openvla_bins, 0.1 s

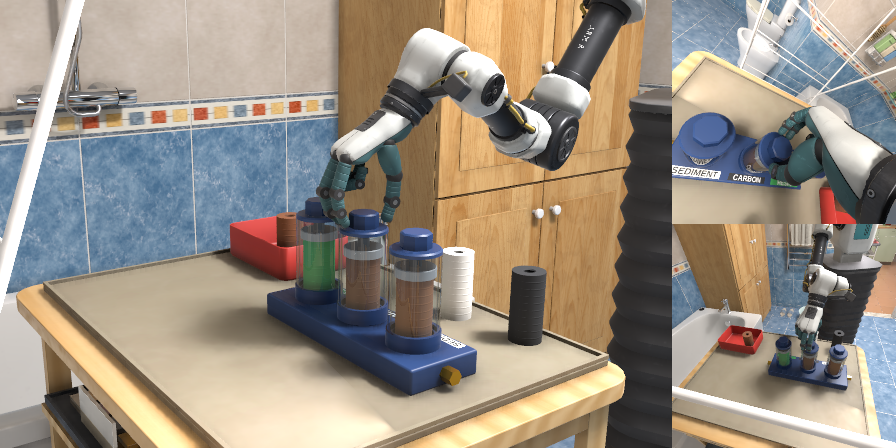R 37 -13 1054, 1 97 24, -94 9 -33, 48, tips 15 15 124, 24 78 125, 6 78 125, -10 40 66, -21 39 59. Base. Camera 1244, 0 -97 -25

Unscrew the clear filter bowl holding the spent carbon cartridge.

128 128 128 127 169 138 102 128 128 128 128 128 128 128 128 128 128 128 128 128 128 128 128 128 128
